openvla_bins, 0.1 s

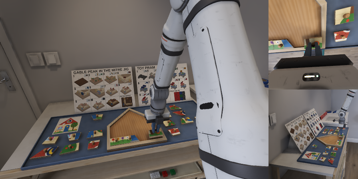R 110 208 647, 1 88 47, 98 -9 15, 11. Camera 548, -1 -89 -47

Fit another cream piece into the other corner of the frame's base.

128 131 129 128 128 128 1
